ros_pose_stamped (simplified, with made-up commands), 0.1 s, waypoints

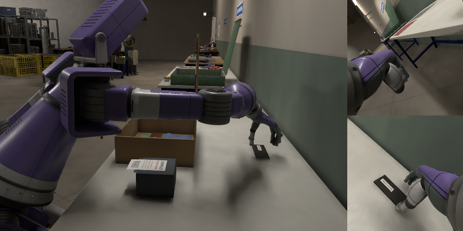R 726 -187 859, 5 8 -100, 94 -34 2, 74, tips 15 2 124, 21 91 126, 4 91 125, -13 91 121. L 275 476 752, 21 14 -97, -80 -55 -25, 0, tips 21 -44 80, 18 -48 125, 6 -44 75, -10 -40 66. Base. Camera -140 -974 1251, 49 84 -25, 87 -50 1
right_pose: {position: {x: 0.7259, y: -0.1867, z: 0.8588}, orientation: {x: -0.816, y: -0.576, z: -0.041, w: 0.019}}
right_gripper: {position: 0.0738}
right_thumb: {thumb_x: 0.0150, thumb_y: 0.0024, thumb_z: 0.1244}
right_index: {index_x: 0.0208, index_y: 0.0912, index_z: 0.1256}
right_middle: {middle_x: 0.0039, middle_y: 0.0912, middle_z: 0.1255}
right_ring: {ring_x: -0.0129, ring_y: 0.0915, ring_z: 0.1214}
left_pose: {position: {x: 0.2746, y: 0.4760, z: 0.7523}, orientation: {x: -0.878, y: 0.462, z: -0.059, w: 0.112}}
left_gripper: {position: 0.0000}
left_thumb: {thumb_x: 0.0210, thumb_y: -0.0444, thumb_z: 0.0801}
left_index: {index_x: 0.0176, index_y: -0.0480, index_z: 0.1246}
left_middle: {middle_x: 0.0060, middle_y: -0.0435, middle_z: 0.0745}
left_ring: {ring_x: -0.0103, ring_y: -0.0397, ring_z: 0.0663}
base: {forward: 0.0000, left: 0.0000, turn_left: 0.000}

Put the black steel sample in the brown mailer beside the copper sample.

right_pose: {position: {x: 0.7305, y: -0.1801, z: 0.8521}, orientation: {x: -0.816, y: -0.576, z: -0.041, w: 0.018}}
right_gripper: {position: 0.0739}
right_thumb: {thumb_x: 0.0151, thumb_y: 0.0019, thumb_z: 0.1244}
right_index: {index_x: 0.0208, index_y: 0.0908, index_z: 0.1255}
right_middle: {middle_x: 0.0039, middle_y: 0.0914, middle_z: 0.1255}
right_ring: {ring_x: -0.0128, ring_y: 0.0917, ring_z: 0.1214}
left_pose: {position: {x: 0.2743, y: 0.4763, z: 0.7520}, orientation: {x: -0.878, y: 0.461, z: -0.061, w: 0.114}}
left_thumb: {thumb_x: 0.0209, thumb_y: -0.0445, thumb_z: 0.0800}
left_index: {index_x: 0.0176, index_y: -0.0481, index_z: 0.1249}
left_middle: {middle_x: 0.0066, middle_y: -0.0435, middle_z: 0.0748}
left_ring: {ring_x: -0.0103, ring_y: -0.0399, ring_z: 0.0665}
base: {forward: 0.0001, left: -0.0001, turn_left: 0.000}
